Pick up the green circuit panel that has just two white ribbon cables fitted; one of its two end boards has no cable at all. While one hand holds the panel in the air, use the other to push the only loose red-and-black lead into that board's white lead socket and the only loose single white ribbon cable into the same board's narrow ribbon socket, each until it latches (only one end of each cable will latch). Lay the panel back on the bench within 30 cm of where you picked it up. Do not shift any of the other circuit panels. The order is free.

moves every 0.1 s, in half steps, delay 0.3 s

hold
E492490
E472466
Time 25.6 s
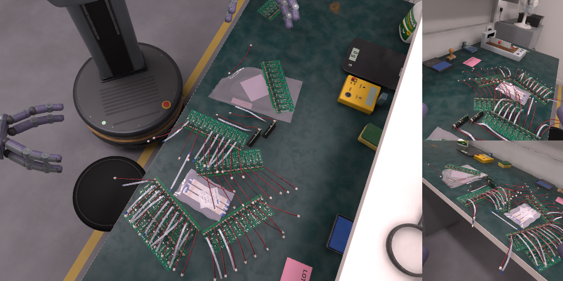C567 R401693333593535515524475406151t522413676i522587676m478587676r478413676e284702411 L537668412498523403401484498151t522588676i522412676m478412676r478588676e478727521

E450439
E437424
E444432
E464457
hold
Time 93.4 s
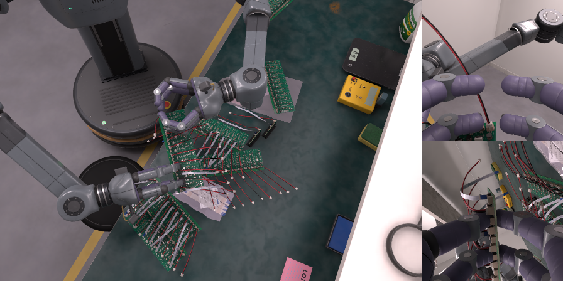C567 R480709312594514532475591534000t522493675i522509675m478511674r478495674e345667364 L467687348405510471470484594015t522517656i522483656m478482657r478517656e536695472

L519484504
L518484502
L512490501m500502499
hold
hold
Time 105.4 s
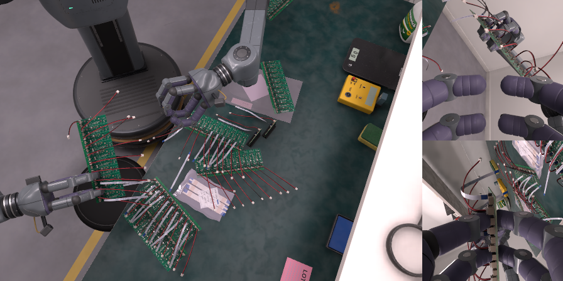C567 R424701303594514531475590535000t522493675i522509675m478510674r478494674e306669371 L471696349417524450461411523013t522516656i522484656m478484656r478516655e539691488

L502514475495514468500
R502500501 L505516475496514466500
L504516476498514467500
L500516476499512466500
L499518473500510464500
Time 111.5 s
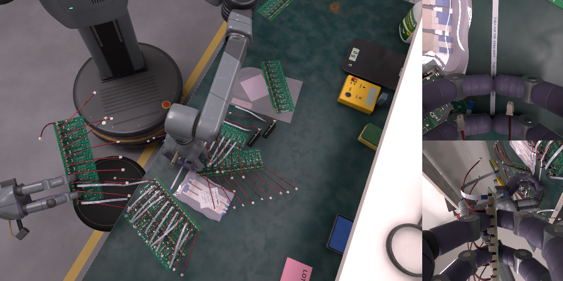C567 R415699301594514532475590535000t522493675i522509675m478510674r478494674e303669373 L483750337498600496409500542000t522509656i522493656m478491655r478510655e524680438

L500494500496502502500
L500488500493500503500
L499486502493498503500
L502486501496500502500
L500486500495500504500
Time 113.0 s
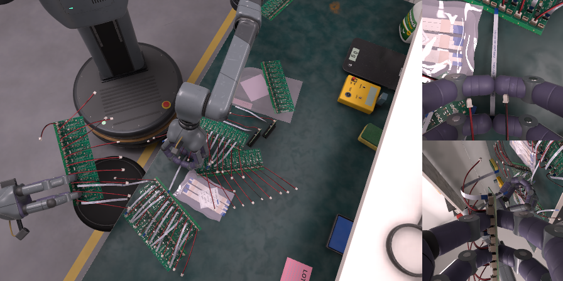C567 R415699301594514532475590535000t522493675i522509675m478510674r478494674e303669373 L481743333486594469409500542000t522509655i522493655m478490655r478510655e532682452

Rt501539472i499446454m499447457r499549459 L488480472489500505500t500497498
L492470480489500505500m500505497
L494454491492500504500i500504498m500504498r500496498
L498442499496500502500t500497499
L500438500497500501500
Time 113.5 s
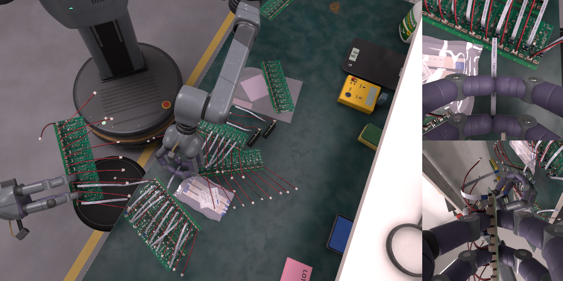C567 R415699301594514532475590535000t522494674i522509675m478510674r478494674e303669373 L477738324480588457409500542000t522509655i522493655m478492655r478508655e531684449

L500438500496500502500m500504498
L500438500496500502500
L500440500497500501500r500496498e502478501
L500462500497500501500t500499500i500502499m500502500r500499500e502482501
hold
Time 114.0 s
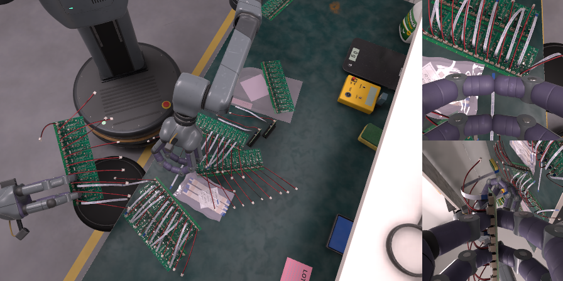C567 R415699301594514532475590535000t522494674i522509675m478510674r478494674e303669373 L476722323478586454409500542000t522508655i522493655m478492655r478508655e532679450

Li500501499m500501499
Lt500499499
L498504499503500499500
L495524497515500493500t500501500i500499500m500499500r500501500
L496546492528500488500t500505500i500495500m500495500r500505500
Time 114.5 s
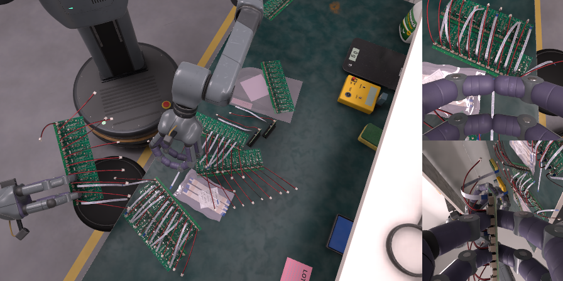C567 R415699301594514532475590535000t522494674i522509675m478510674r478494674e303669373 L476716323478585452409500542000t522509656i522492656m478492655r478508655e532677450

L493558488533500484500t500507501i500492501m500493501r500507501
L492558490533500484500
L496558495528500488500t500503500i500496500
L499556497522500489500r500502500
L500556500517500490500
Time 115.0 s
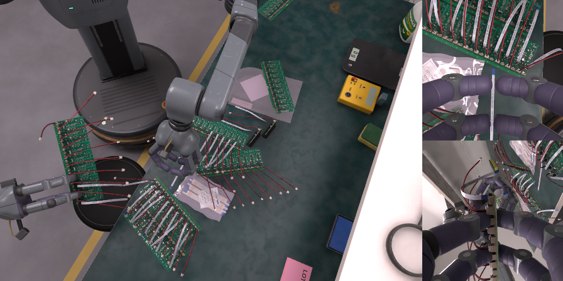C567 R415699301594514532475590535000t522494674i522509675m478510674r478494674e303669373 L475727321486595471409500542008t522514656i522487656m478487656r478513656e523676436

L499556502515500493500
L503546509512500493500
L509536518509500494500
L512520528508500496500
L517510536
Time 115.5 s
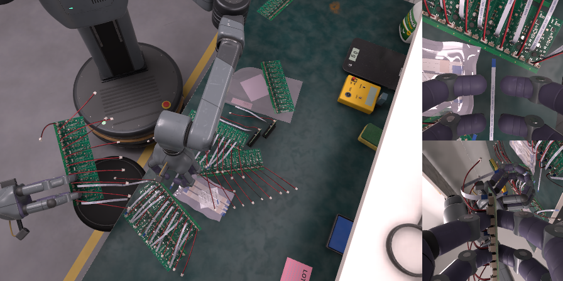C567 R415699301594514532475590535000t522494674i522509675m478510674r478494674e303669373 L475743322494599490409499542012t522516656i522485656m478485656r478516656e516679428

L520504538503500499500
L517504538503500499500
L515502535
L515502532
L513500531
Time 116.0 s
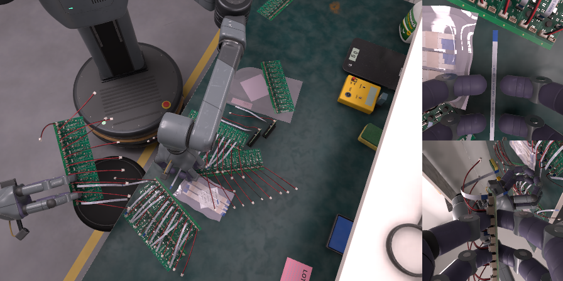C567 R415699301594514532475590535000t522494674i522509675m478510674r478494674e303669373 L480747331497600495409500542012t522516656i522485656m478485656r478516656e521680433

L512500528
L509500518
hold
hold
hold
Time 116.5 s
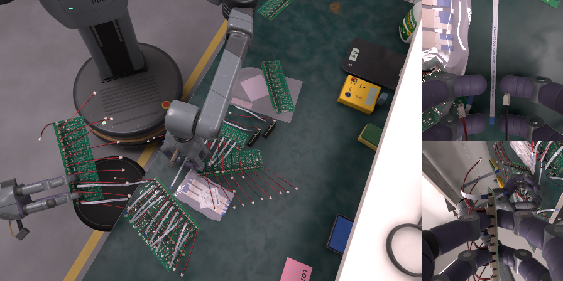C567 R415699301594514532475590535000t522494674i522509675m478510674r478494674e303669373 L483747339498600495409500542012t522516656i522485656m478485656r478516656e526680440

L500504500501500498500
L500508500
L500510500
L500510500
L500510500
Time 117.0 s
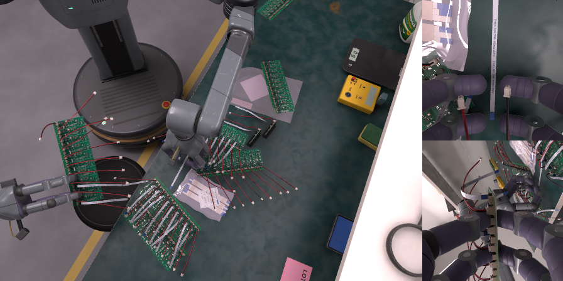C567 R415699301594514532475590535000t522494674i522509675m478510674r478494674e303669373 L484748339498600496409500542012t522516656i522485656m478485656r478516656e525680440

L500510500
hold
hold
L502508501502500501500t500495500i500504500m500503501r500497501
Li500505500m500504501r500496501
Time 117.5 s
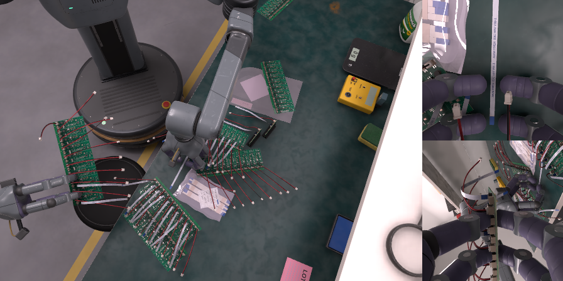C567 R415699302594514532475590535000t522494674i522509675m478510674r478494674e303669373 L484750339498600496409500542012t522516656i522485656m478484655r478516655e525680439

L500508500500500500500t500495500
Lt500496500i500505500m500505500r500495500
Lt500497500i500505500m500505500r500495500
Lt500497500i500505500
L502508501t500497500m500504501r500496501
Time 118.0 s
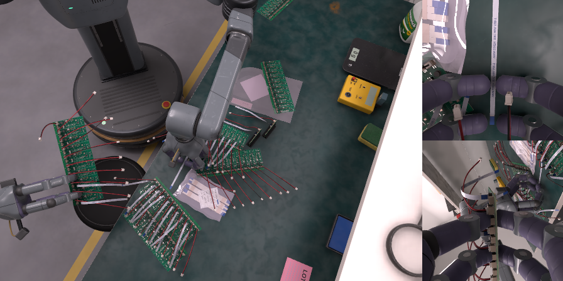C567 R415699301594514532475590535000t522494674i522509675m478510674r478494674e303669373 L484750339498600497409500542002t522511656i522489656m478487656r478513656e525680439

Lt500497500m500504501r500496501
Lt500500499i500501499m500500501r500500501
Lt500499498i500504497m500502498r500498498
Lt500497497i500507496m500505497r500495497
Lt500495497i500509495m500507496r500493496
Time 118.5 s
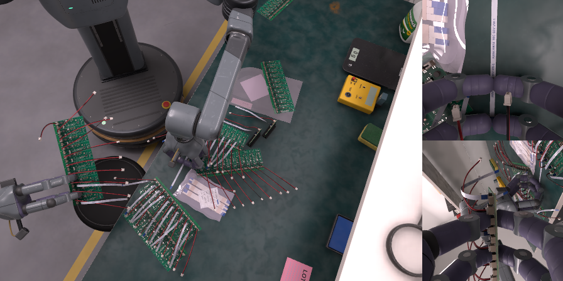C567 R415699301594514532475590535000t522494674i522509675m478510674r478494674e303669373 L483750339498600497409500542000t522508657i522492657m478490656r478509656e525680439

L502502501
L502498501497500501500i500507496
L502492501
L502488501496500502500t500499499i500502499m500502499r500498499
L500486500m500502499
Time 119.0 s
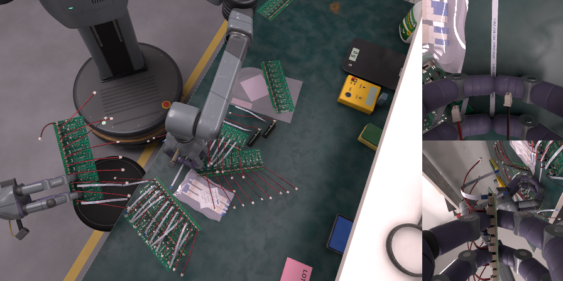C567 R415699301594514532475590535000t522494674i522509675m478510674r478494674e303669373 L483750339498600497409500543000t522508656i522494656m478490655r478510655e525680439

L499488502496500502500t500500499i500502499r500498499
L499486502492500504500
L502484501485500507500
L502482504482500509500
L502482504482500509500
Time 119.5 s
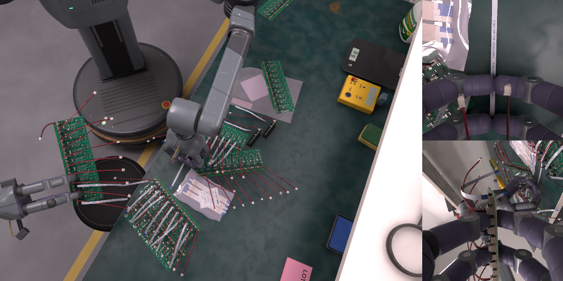C567 R415699301594514532475590535000t522494674i522509675m478510674r478494674e303669373 L484747339497600493409500543000t522509656i522493656m478490655r478510655e527680442

L501482503482500509500
L501482503482500509500
L501484503482500509500
L502484501483500508500
L502490501489500505500
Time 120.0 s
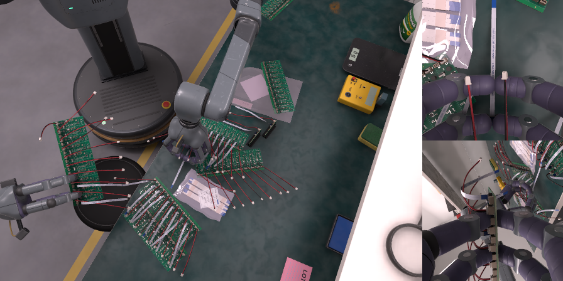C567 R415699301594514532475590535000t522494674i522509675m478510674r478494674e303669373 L484742339489596476409500542000t522509656i522493656m478490655r478510655e533681454

hold
hold
hold
hold
L498486496493500503500
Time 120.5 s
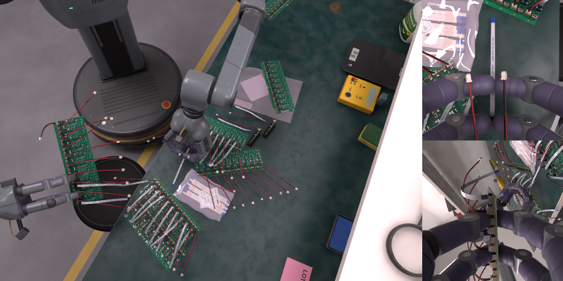C567 R415699301594514532475590535000t522494674i522509675m478510674r478494674e303669373 L484739339484593467409500542000t522509655i522493656m478490655r478510655e535681459

L495472489485500507500
L495466489484500509500
L493464488485500507500i500502498e506492516
L492462483485500507500e505488513
L490460479485500507500e503494507
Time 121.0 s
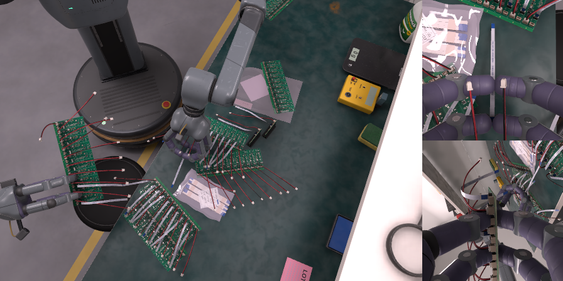C567 R415699301594514532475590535000t522494674i522509675m478510674r478494674e303669373 L483735338482590461409500542000t522509655i522493656m478490655r478510655e536681462

L489458478485500507500
L490456479485500507500
L491452482483500508500
L491446484482500509500
L495442489482500509500
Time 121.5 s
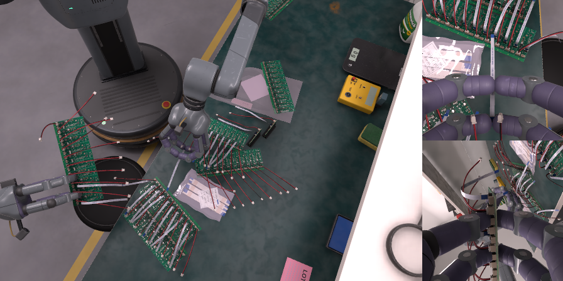C567 R415699301594514532475590535000t522494674i522509675m478510674r478494674e303669373 L480724332476582449409500542000t522509655i522493655m478490655r478510655e537680463

L496444492480500508500
L498466496487500505500
hold
Li500501499
hold
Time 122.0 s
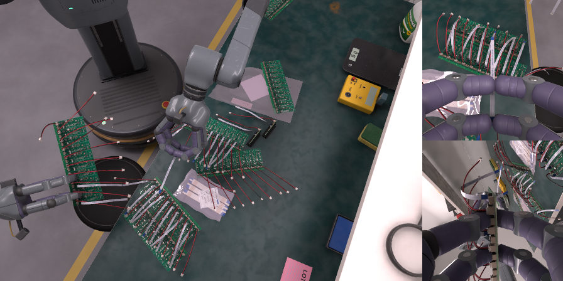C567 R415699301594514532475590535000t522494674i522509675m478510674r478494674e303669373 L478709328470570436409500542000t522509655i522493655m478490655r478510655e538679467

hold
L498478521498510511500i500502499
L495456540494520520500
L497446547491522523500
L497448547492524526500
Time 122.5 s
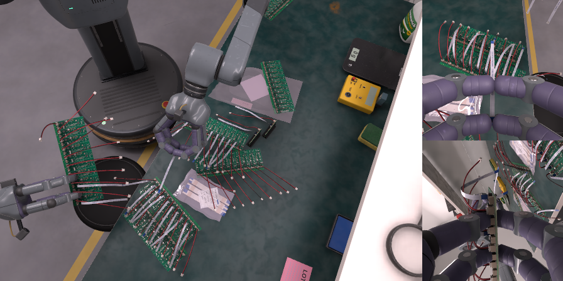C567 R415699301594514532475590535000t522494674i522509675m478510674r478494674e303669373 L478708328468570436410499543000t522509655i522493655m478490655r478510655e538680469

L496450545492524526500
R506502499 L496452545493524524500
R535506505 L494452544493524524500
R566510509e532498485 L493456542492524526500
R581512512 L493468539492524526500
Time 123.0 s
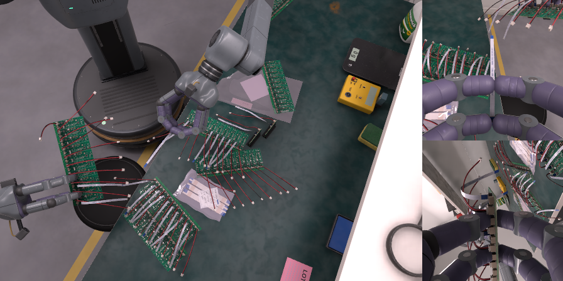C567 R415699301594514532475590535000t522494674i522509675m478510674r478494674e303669373 L476694341441555440423484561000t522509655i522493655m478490655r478510655e540682481

R581512512 L491476535493524524500
R580514511t499538472i500446455m500447456r500550458 L487480533493524524500
R578512510e545508484 L486482531492522526500
R580512511e546502486 L487486530494522527500e499510502
R581512512 L487484530493524524500
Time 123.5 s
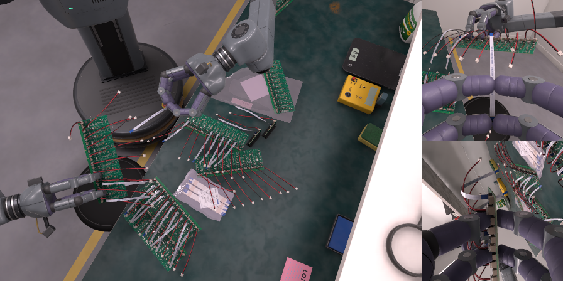C567 R432702304594514532475590534000t522494674i522509675m478510674r478494674e311670370 L474684351421537451441474576000t522509655i522493655m478490655r478510655e540684486

R581512512 L485484529493524524500
R577514511 L485488529494522523500i500503499
R574512512 L490492518495512514500
R571510512e549506492 L497496505498504506500t500498499
R565508515 L499498502
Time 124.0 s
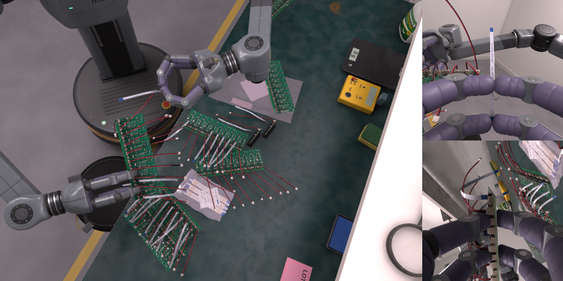C567 R456706307594514532475590535000t521493674i522509675m478510674r478494674e328674365 L469678361405512470468468589000t522509655i522493655m478490655r478510655e539689486

R558506515 Li500502499
R552504516
R545504516
R528502509
R508500503
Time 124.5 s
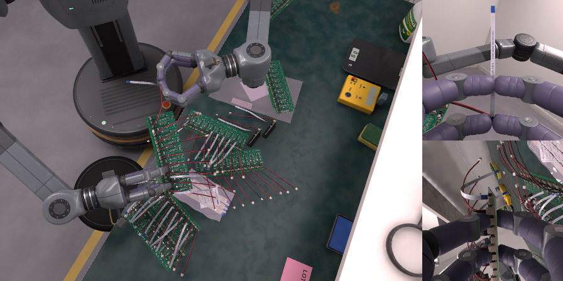C567 R475709311594514532475590535000t521493674i522509675m478510674r478494674e340676364 L468677363404507474473468591000t522509655i522493655m478490655r478510655e539690485

Lt500499500
hold
hold
hold
hold
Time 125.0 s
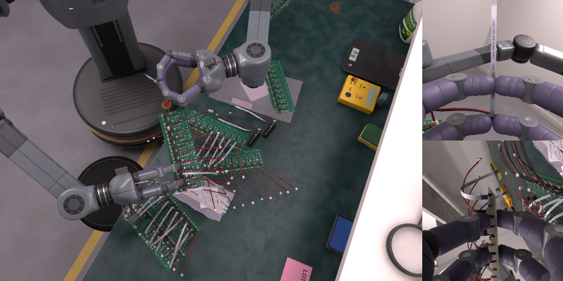C567 R480709312594514532475590535000t521493674i522509675m478510674r478494674e342677364 L468677363404507474473468591000t522509655i522493655m478490655r478510655e539690485

R500500500
hold
R500500500
hold
hold
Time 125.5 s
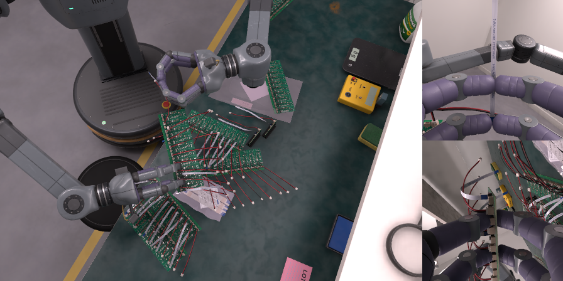C567 R480709312594514532475590535000t521493674i522509675m478510674r478494674e342677364 L468677363404507474473468591000t522509656i522493655m478490655r478510655e539690485

L505508482
L510516461t500499499
L514520451499500497500
L513520453
L512518457501500498500t500498499i500503499m500503499r500497499
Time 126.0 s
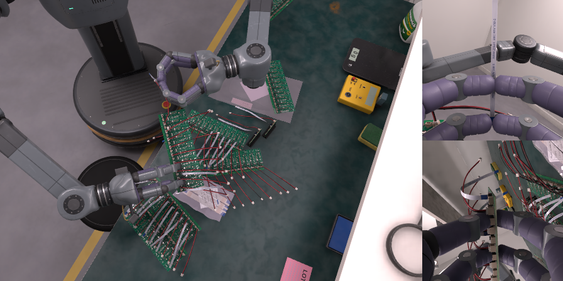C567 R480709312594514532475590535000t521493674i522509675m478510674r478494674e342677364 L469678360404507474473468591000t522509656i522493655m478490655r478510655e539692481

L510518461501500498500t500496498i500506497m500506497r500494497e491504460
L506516466501500496500t500495497i500507496m500507496r500493496
L503514475501500496500i500507496r500493496
L500510483501502496500
L499508484t500495498
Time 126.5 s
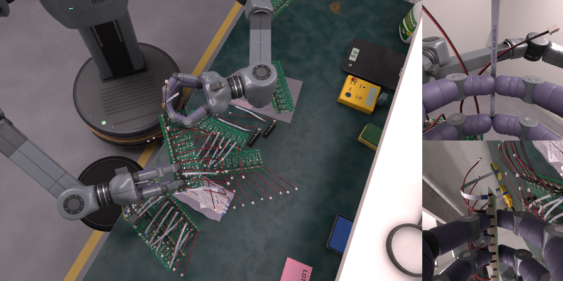C567 R480709312594514532475590535000t521493674i522509675m478510674r478494674e342677364 L472684348404509475473469591000t522509655i522494655m478490655r478510656e536695469

L498506489501500498500
Rt501538473
hold
hold
L501502503499500497500
